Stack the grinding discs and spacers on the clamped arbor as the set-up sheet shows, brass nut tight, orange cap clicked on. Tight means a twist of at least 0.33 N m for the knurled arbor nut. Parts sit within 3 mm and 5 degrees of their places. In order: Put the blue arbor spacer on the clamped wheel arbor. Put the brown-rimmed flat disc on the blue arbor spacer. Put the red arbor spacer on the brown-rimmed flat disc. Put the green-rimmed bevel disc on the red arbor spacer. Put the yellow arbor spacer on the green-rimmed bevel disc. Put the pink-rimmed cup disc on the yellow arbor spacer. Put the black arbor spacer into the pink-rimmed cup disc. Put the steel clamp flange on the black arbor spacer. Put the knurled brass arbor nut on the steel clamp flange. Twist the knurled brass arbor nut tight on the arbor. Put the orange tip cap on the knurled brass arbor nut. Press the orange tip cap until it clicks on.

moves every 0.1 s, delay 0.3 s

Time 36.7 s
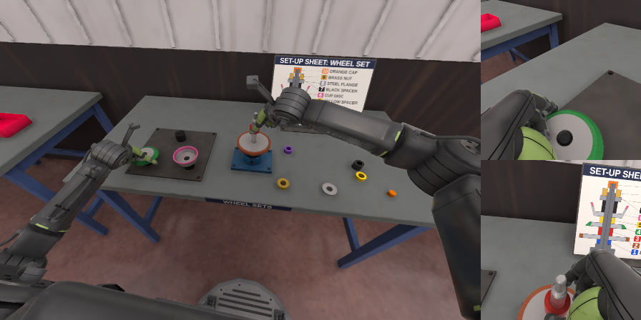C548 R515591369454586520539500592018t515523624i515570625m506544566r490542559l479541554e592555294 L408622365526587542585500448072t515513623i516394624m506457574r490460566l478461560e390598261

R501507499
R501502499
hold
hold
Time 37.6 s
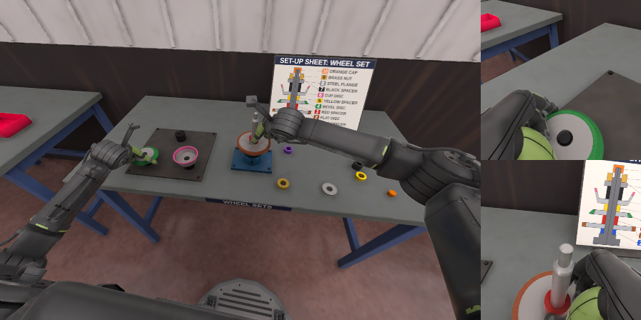C548 R515601369454586520539500592019t515523624i515570626m506544566r490542559l479541554e592561293 L408622365526587542585500448068t515510624i515397624m506457574r490460566l478461560e390598261

Ri500503500m500500502r500500502l500499501 Lt500475504i500525504m500500497r500500497l501500497
Rm500499505r500500503 Lm500500497r500500497
Rt500499500m500500505r500501503l500500503 Lm500500497r500500497l500500498
R504498497t500495500i500505500m500500505r500500502l500500503 L501496499m500500497r500500497l500500498
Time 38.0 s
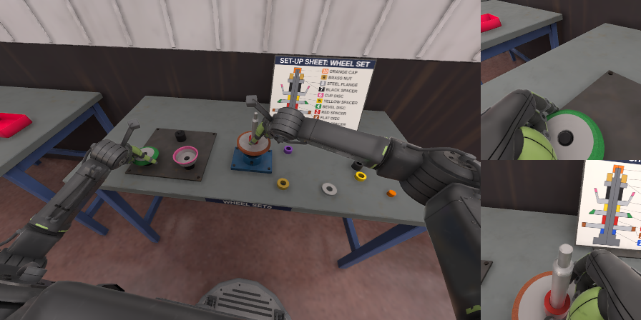C548 R515601369454586520539500592025t515519624i515574626m506544566r490542559l479541554e592561294 L408622365526587542585500448067t515509624i516398625m506457571r490460563l479461557e390598261

R510496495r500500502 L501491499
R519494491500501500500m500500502r500500502l500500502 L502481499i501524504m500500497r500499498l500499498
R528493487r500500502 L505470499501501501500e495489509
R537496485500503500500t500499500m500500501 L515464499500504500500e495487513
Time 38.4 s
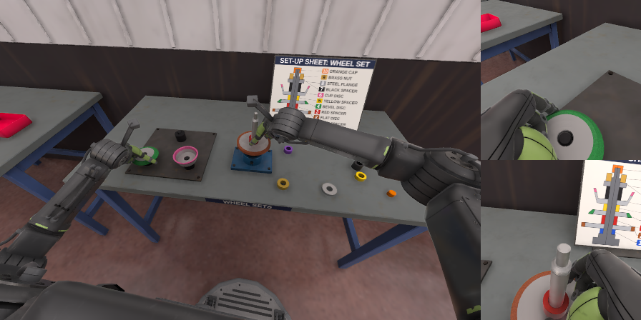C548 R516601368454586520539500592029t515517624i515577626m506544572r490542562l478540557e593561293 L408621365526587542585499448067t515509624i515398625m506457567r490460559l479460554e390598261

R545502484500506500500r500499501l501499501 L528461498500508500500t500493500i500511500m500499498r500499499l500499499
R549507483500509500500 L536461499500511500500i500504500r500499499l500499499
R551508484500511500500r500499501 L540465500500512500500t500519497i499482497m500500510r500500508l500502507
R551508485500512500500r500499501 L543469499500513500500t500519497
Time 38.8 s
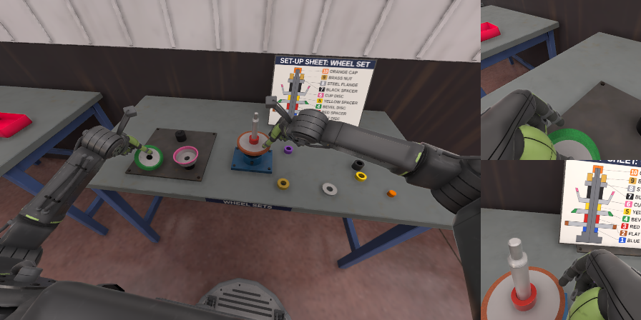C548 R530599363455586522543500590032t515514624i515579626m506544574r490542565l478540558e603560288 L412609365528587541583500444031t515485628i516421629m506456564r490459558l479459552e388594265

R549509485499512500500 L544472499500513500500t500515497
R531505490499508500500 L528482499500508500500t500499500i500501500m500500502
R511501497 L510494499500503500500t500503499i500498499
Lt500496500i500504500
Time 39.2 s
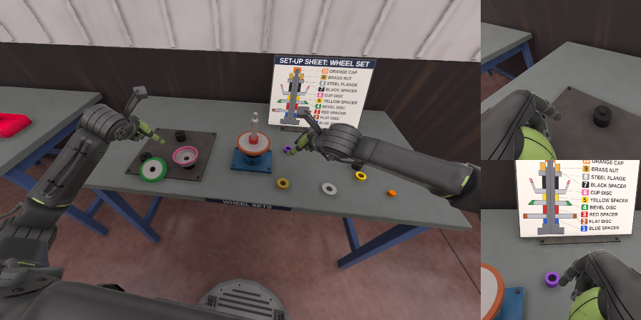C548 R551603357459586529557500582033t515514624i515579626m506544574r490541566l479539559e616562275 L430594365535587536572500430052t515499626i515407626m506457573r490460565l478461558e391592275

Lt501489501i501511501m500500497r500500498l501499498
L499499499t500502500i500498500m500500501r500500501l501500501
Lt500505499i500494499
R501499499 Lt500506498i500494498
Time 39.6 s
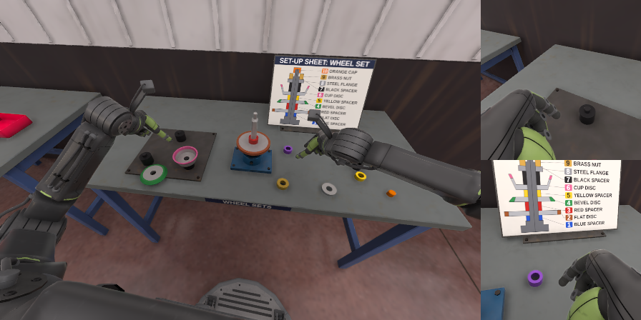C548 R557604355460587530561500579033t515514624i515579626m506544574r490540566l479539559e619562271 L435592365536587534568500427048t515496625i515411626m506457573r490459565l479461559e394591280

R506500498500501500500 L499501497500501501500t500493499i500508499
R512501496500502500500 L497504494500503502500t500489500i500511500
R525503492500504500500 L494508489500506505500t500487500i500513500
R538506488500508500500 L491512485500510507500t500498500i500502500
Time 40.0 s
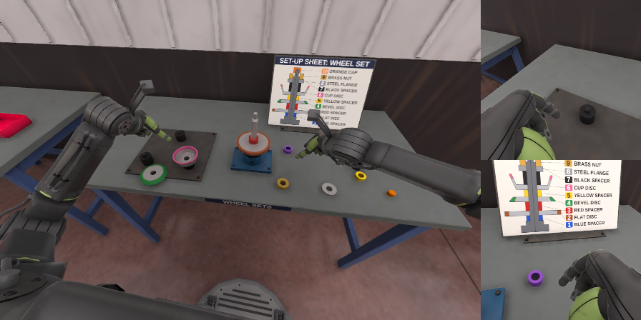C548 R557604355460587530561500579033t515514624i515579626m506544574r490540566l479539559e619562271 L435592365536587534568500427053t515500624i515407625m506457574r490459566l479461560e393591279

R547508486501511500500 L490514483499512509500t500493500i501508500m500500498r500500498l500500498
R550509485501512500500 L491513484499513510500t500497500i500503500m500499500r500501500l500500499
R551510485500514500500 L491513485499514510500m500500501
R551510485500514500500 L491514486499514510500t500499500i500503500m500500501r500500501l500500501
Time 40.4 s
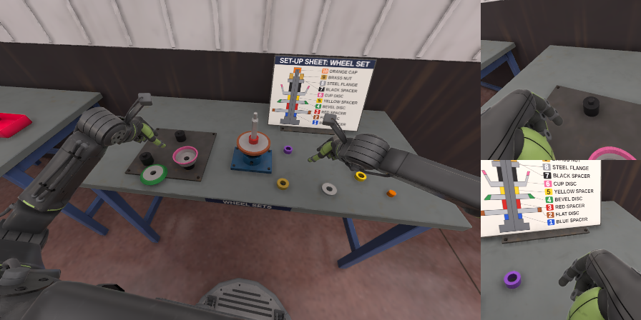C548 R573607351464587535570500572033t515514624i515579626m506544574r490540566l479539559e626562261 L431597359531591528557506418036t515488624i515419625m506457574r490459566l479461560e387589270

R551511486500514500500 L491514486499513510500t500491499i501511499m500500498r500499498l500499499
R550512485500514500500 L492514486499513510500t500499500i500499500m500500499r499500500l500500501
R545512487500511500500 L492514486499514510500
R539512489500509500500 L492513486499514510500i499494500m500500501r500500501l500500501
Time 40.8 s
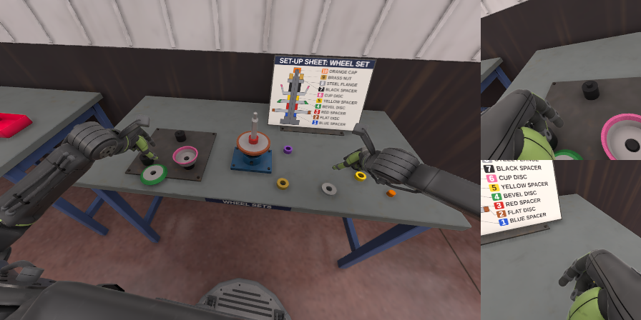C548 R592611346471586541581500558033t515514624i515579626m506544574r490540566l479539559e630562252 L427603354523595522540512409029t515485624i515424625m506456575r490460566l479461559e381585263

R528511491500506500500 L492515486499514510500
R517508494500503500500 L492517486499513510500
R508505497 L492517487499512509500
R503502499500501500500 L493517489499510507500
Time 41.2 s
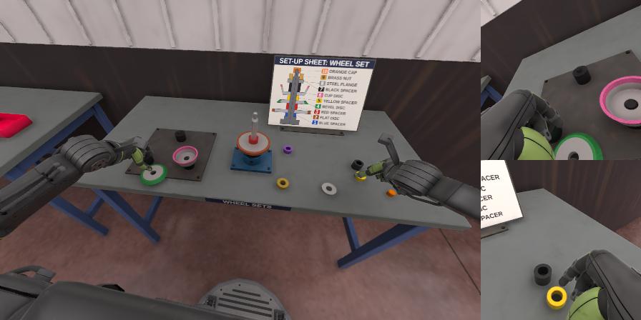C548 R611617342478586545590500544033t515514624i515579626m506544574r490540566l479539559e633562242 L423610348512598517518515403029t515484624i515423625m506456574r490460566l479461560e376578255

L495514493499507505500
L497510496500504503500
L499506498500502502500
L500502499500501501500
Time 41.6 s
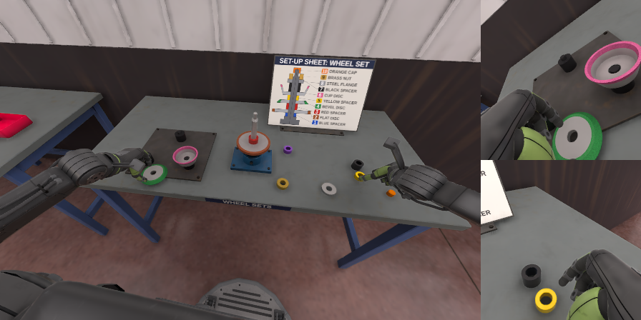C548 R615619341478586546591500542033t515514624i515579626m506544574r490540566l479539559e634562240 L420618343503599514499514401029t515484624i515423625m506456574r490460566l479461560e374576249

hold
hold
hold
hold
hold
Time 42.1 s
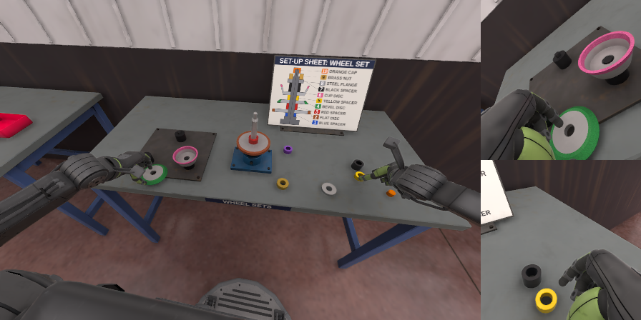C548 R615619341478586546591500542033t515514624i515579626m506544574r490540566l479539559e634562240 L419620342501599514496514401029t515484624i515423625m506456574r490460566l479461560e374576248

R499499500
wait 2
L499506500
L499512501
L499515501
L500515500
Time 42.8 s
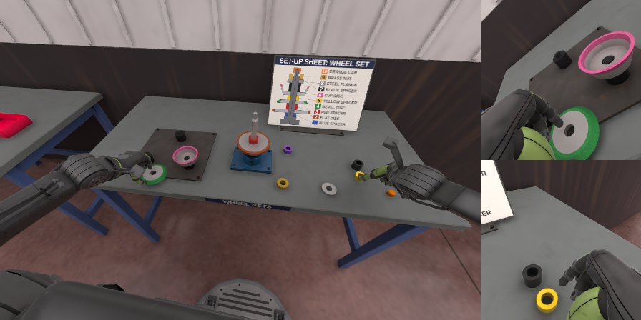C548 R614619341478586546591500542033t515514624i515579626m506544574r490540566l479539559e634562240 L419621342500599514496514401029t515484624i515423625m506456574r490460566l479461560e375577248

L500512499
L500507499
L500503499
hold
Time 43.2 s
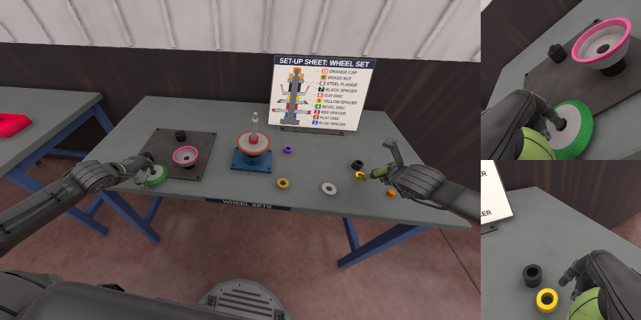C548 R614619341478586546591500542033t515514624i515579626m506544574r490540566l479539559e634562240 L419627343501599514496514401029t515484624i515423625m506456574r490460566l479461560e376579247

hold
L500501499501500500500t500494500i500511500
L500501499502500500500
Li500505500
Lt500498500
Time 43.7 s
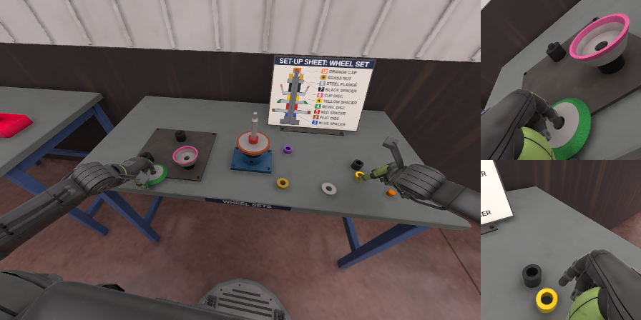C548 R614619341478586546591500542033t515514624i515579626m506544574r490540566l479539559e634562241 L419628343500599514496514401029t515484624i515423625m506456574r490460566l479461560e376581247

Lt501491498i501507498m500500499r500500499l500500499
Lt501485497i502515496m500500497r500500497l501500497
Lt502481496i503519495
L500500500t501482496m500500497r500500497l501500497
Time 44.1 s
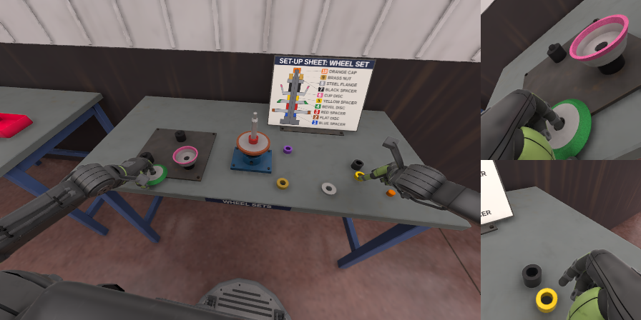C548 R614619341478586546591500542033t515514624i515579626m506544574r490540566l479539559e634562240 L419628343500599515496515401021t515479624i515430625m506456573r490460565l479461559e376581247

L500498499t501482496m500500497r500500497l501500498
L500495499m500500497r500500497l500500498
L500491500m500500497r500500497l500500498
L500487500
L500488500t502481496m500500497r500499497l500499498
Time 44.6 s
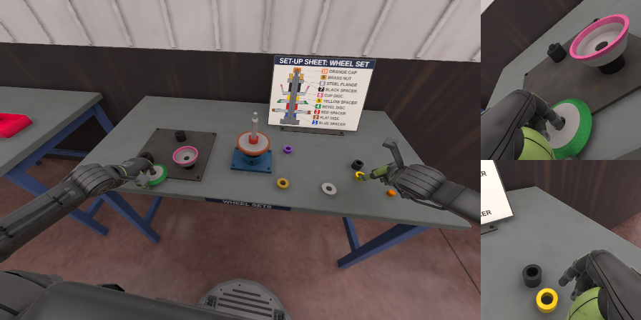C548 R614619341478586546591500542033t515514624i515579626m506544574r490540566l479539559e634562240 L419628342501599515496515401021t515479624i516431625m506456569r490460562l479461556e376581246

L500490499
L500493499m500500497l500499498
Lm500499498r499499498
hold
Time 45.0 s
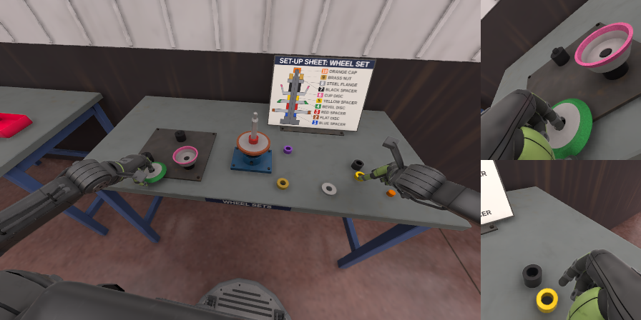C548 R614619341478586546591500542033t515514624i515579626m506544574r490540566l479539559e634562240 L419624342501599515496515401021t515479624i516431625m506456566r491459559l479460553e375579247

hold
Lm500499499r500498499l500499499
L500497500
L501493499
L502488499
L503483502e496489506
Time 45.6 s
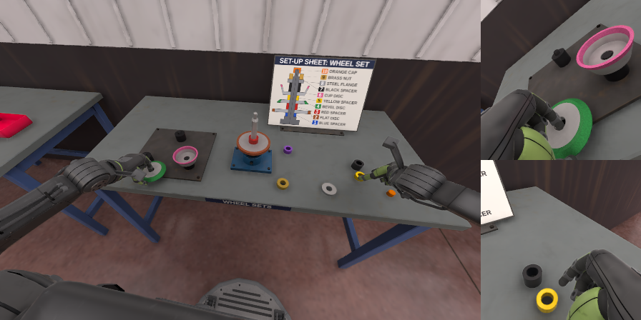C548 R614619341478586546591500542033t515514624i515579626m506544574r490540566l479539559e634562240 L419623342501599515496515401021t515479624i516431625m506455563r490457556l478459551e375578247

L504479506e496485512
L506481512e496480519
L507484517499499500500t503482496i501518495e496474525
L506486520499498500500e502490526
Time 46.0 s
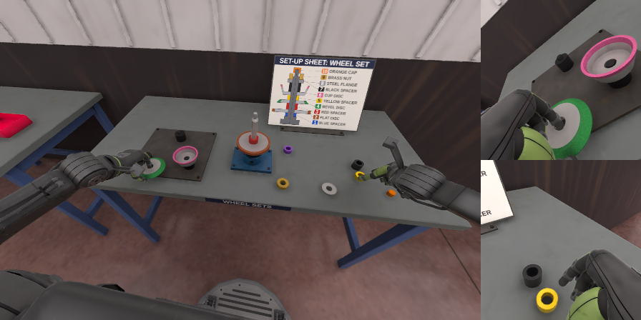C548 R614619341478586546591500542033t515514624i515579626m506544574r490540566l479539559e634562240 L420616344501599515496515401021t515479624i516431625m506454563r490457556l478458551e374574250

Re500497502 L506488523499497500500e512521525
L509491525499497499500e520538527
L510491529498496500500
R500499499 L511493534498495500500
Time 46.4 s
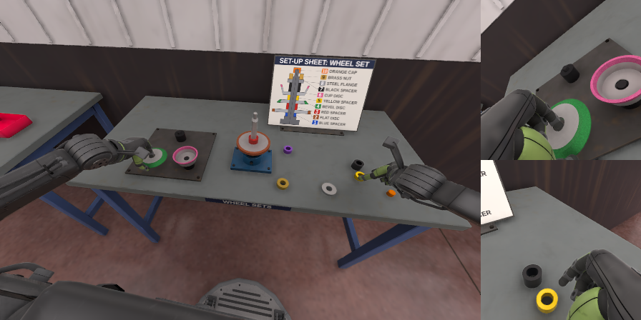C548 R614619341478586546591500542033t515514624i515579626m506544574r490540566l479539559e634562240 L422611351500599514498514401022t516479624i514431625m506454563r490457556l478458551e374568258

L512494538497495500500
L512495539497495500500
L512496539497494500500
L512498538497494500500
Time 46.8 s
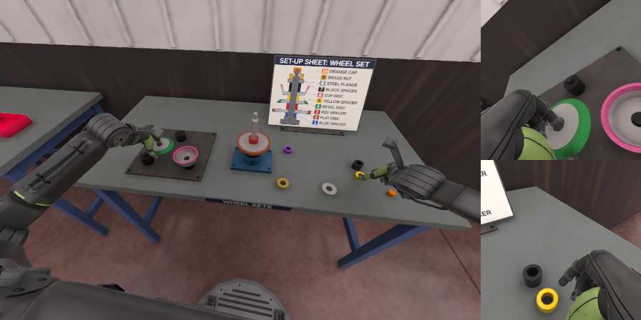C548 R614619341478586546591500542033t515514624i515579626m506544574r490540566l479539559e634561240 L426609364500600509505509401022t517479624i514431625m506454563r490457556l478458551e384583272

L511500538498495500500t500481496
L510503535499495500500
L508505530499496500500
L505508521499497500500
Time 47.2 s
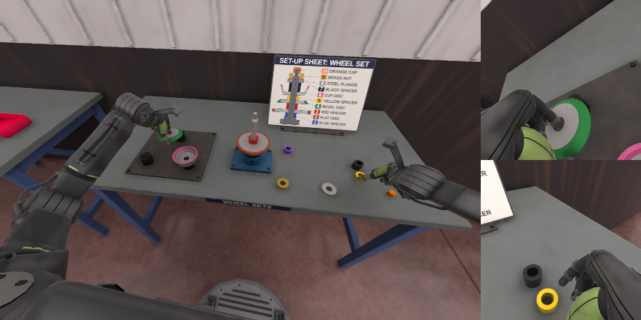C548 R614619340478586546591500542033t515514624i515579626m506544574r490540566l479539559e634561240 L432610383500600502514502401022t516479624i514431625m506454563r490457556l478458551e402587293

L502510511
L500509504
L500505500
hold
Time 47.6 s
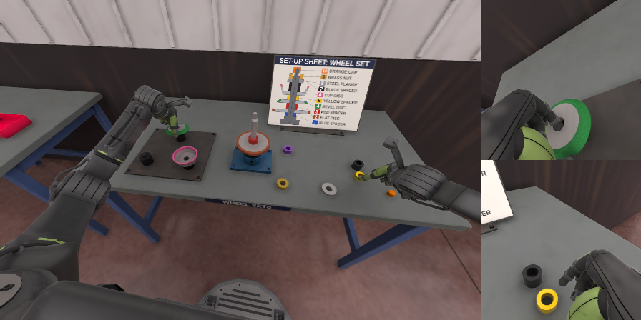C548 R614619340478586546591500542033t515514624i515579626m506544574r490540566l479539559e634561240 L435613392500600499518499402021t516479624i514431625m506454563r490457556l478458551e410586300

hold
L499499499
L499499499
hold
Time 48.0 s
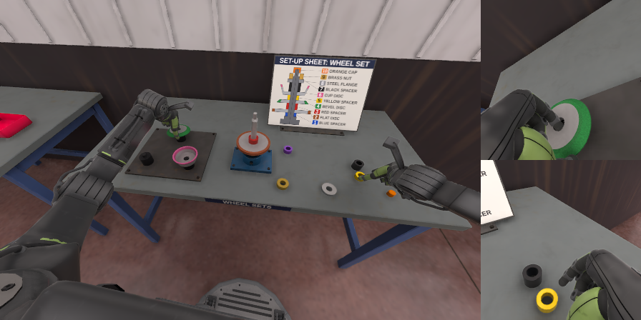C548 R614619340478586546591500542033t515514624i515579626m506544574r490540566l479539559e634561240 L435615393500600500518500402021t516479624i514431625m506454563r490457556l478458551e412587300

Lt500482495
L499498499
hold
L499498499
hold
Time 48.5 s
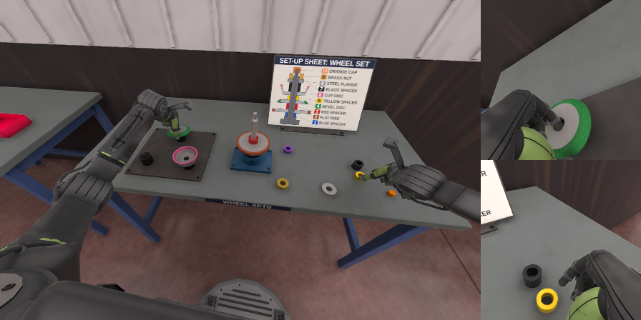C548 R614619340478586546591500542033t515514624i515579626m506544574r490540566l479539559e634561240 L435616393500600500518500402021t515479624i514431625m506454563r490457556l478458551e412587300

hold
L500498499t500483497i503516496
Lt500492499i501507499
Lt500501500i500499500
Lt501503500i500498500
